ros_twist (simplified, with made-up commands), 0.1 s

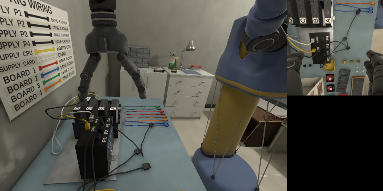R 418 -960 1074, -1 9 -100, 4 100 9, 152, tips 0 -92 176, 15 91 178, -15 90 178. Base. Camera 787 -902 1231, -91 9 -41, 7 100 7

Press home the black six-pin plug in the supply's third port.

twist: {linear: {x: 0.000, y: 0.073, z: -0.087}, angular: {x: 0.11, y: 0.02, z: -0.20}}
gripper: {position: 0.152}
thumb: {thumb_x: 0.000, thumb_y: 0.000, thumb_z: 0.000}
index: {index_x: 0.000, index_y: 0.000, index_z: 0.000}
middle: {middle_x: 0.000, middle_y: 0.000, middle_z: 0.000}
cmd_vel: {linear: {x: 0.000, y: 0.000}, angular: {z: 0.00}}
